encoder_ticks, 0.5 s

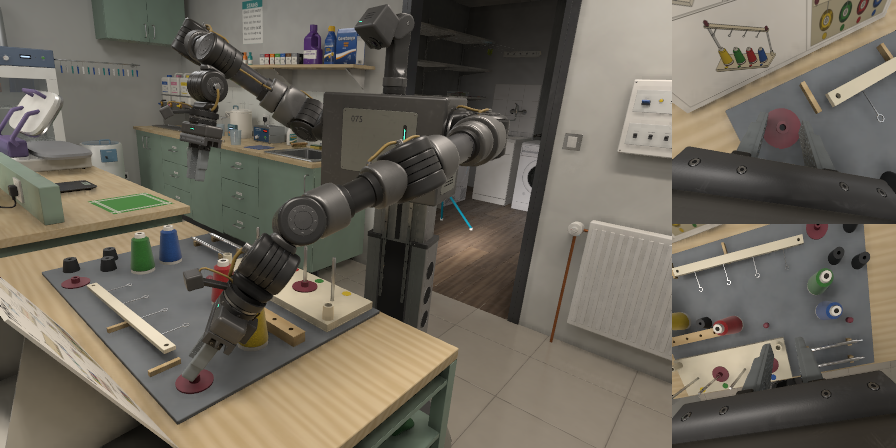R joints 135 43 -120 124 -73 15 -2, 474 -309 265, 20 -4 -98, -20 -98 0, 30. L joints 87 -1 -121 37 -29 23 -83, 772 17 47, 36 -45 -82, -78 -63 0, 42. Torso joints 778. Base. Camera 1160 506 476, -82 -49 -30, -53 85 4
3582,2536,680,3464,1212,2224,2029,30,3034,2037,670,2464,1713,2307,1101,42,778,0,0,2048

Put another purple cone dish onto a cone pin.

3583,2536,681,3465,1212,2224,2029,29,3009,2027,662,2436,1728,2310,1095,42,778,0,0,2048
